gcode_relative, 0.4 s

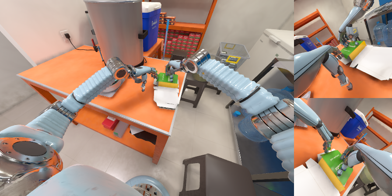R 692 98 73, 0 3 -100, 83 55 1, 49, tips 16 57 128, 25 122 127, 6 122 127, -11 123 122, -27 126 106. L 602 200 59, 4 -17 -98, -97 23 -8, 108, tips 16 -23 126, 25 -156 127, 7 -155 127, -11 -156 122, -28 -156 103. Camera 156 31 439, 62 26 -74, 39 -92 0

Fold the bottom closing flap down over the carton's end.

T1 G91 G1 X0.5 Y0.4 Z-0.1 A0.0 B0.0 C0.0 S50.2
T1 M100 (thumb) -0.9 -0.4 0.1
T2 G91 G1 X1.5 Y-7.0 Z-7.5
